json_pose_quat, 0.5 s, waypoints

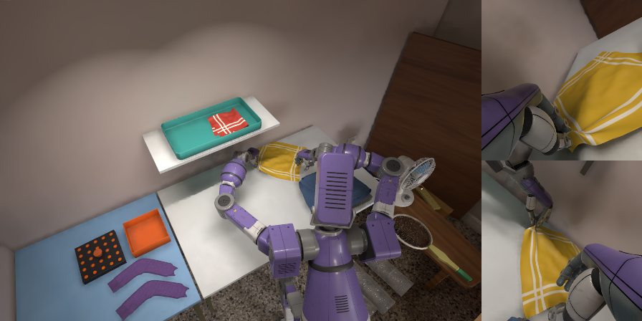R 593 -33 118, 2 1 -100, 87 49 2, 34, tips 15 22 124, 21 71 125, 4 71 125, -13 71 122. L 725 200 48, 18 -12 -98, -81 55 -21, 0, tips 16 -39 125, 22 -52 126, 9 -52 126, -13 -47 122. Base. Camera -418 371 1329, 67 -5 -74, -11 -99 -3
{"right": {"position": [0.593, -0.033, 0.118], "rotation": [0.004, 0.506, 0.862, 0.008], "gripper": 0.034, "thumb": [0.015, 0.022, 0.124], "index": [0.021, 0.071, 0.125], "middle": [0.004, 0.071, 0.125], "ring": [-0.013, 0.071, 0.122]}, "left": {"position": [0.725, 0.200, 0.048], "rotation": [0.052, -0.466, 0.878, -0.095], "gripper": 0.000, "thumb": [0.016, -0.039, 0.125], "index": [0.022, -0.052, 0.126], "middle": [0.009, -0.052, 0.126], "ring": [-0.013, -0.047, 0.122]}, "base": [0.000, 0.000, 0.000]}

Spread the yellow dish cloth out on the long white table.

{"right": {"position": [0.567, 0.017, 0.116], "rotation": [0.003, 0.521, 0.854, 0.007], "thumb": [0.014, 0.023, 0.124], "index": [0.022, 0.071, 0.126]}, "left": {"position": [0.709, 0.240, 0.046], "rotation": [0.043, -0.449, 0.889, -0.084], "thumb": [0.020, -0.079, 0.102], "index": [0.018, -0.026, 0.113], "middle": [0.005, -0.038, 0.119], "ring": [-0.013, -0.048, 0.122]}}
